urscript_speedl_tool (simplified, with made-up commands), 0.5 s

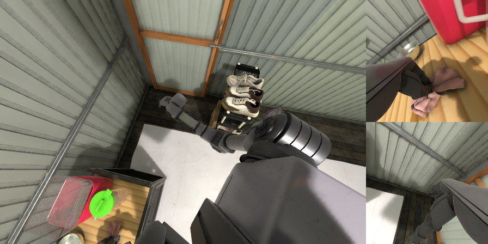R -120 794 407, 0 100 0, -82 0 57, 96, tips 15 -12 123, 26 105 124, 5 106 125, -16 106 122, -40 102 103. L -410 896 -371, -1 100 0, 100 1 -1, 0, tips 13 -40 125, 21 -51 126, 5 -51 126, -11 -47 122, -28 -48 109. Base. Head -55 69. Camera 913, 0 93 36, 100 0 0

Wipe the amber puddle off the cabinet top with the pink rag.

right: speedl(in_tool([0.000, 0.000, 0.000, 0.00, 0.00, 0.00]), a=5)
right: rq_move(0)
right: set_thumb([0.000, 0.000, 0.000])
right: set_index([0.000, 0.000, 0.000])
right: set_middle([0.000, 0.000, 0.000])
right: set_ring([0.000, 0.000, 0.000])
right: set_little([0.000, 0.000, 0.000])
left: speedl(in_tool([-0.072, -0.016, 0.000, 0.00, 0.00, 0.00]), a=5)
left: rq_move(255)
left: set_thumb([0.000, 0.000, 0.000])
left: set_index([0.000, 0.000, 0.000])
left: set_middle([0.000, 0.000, 0.000])
left: set_ring([0.000, 0.000, 0.000])
left: set_little([0.000, 0.000, 0.000])
set_base([0.000, 0.000, 0.000])
set_head([0.00, 0.00])
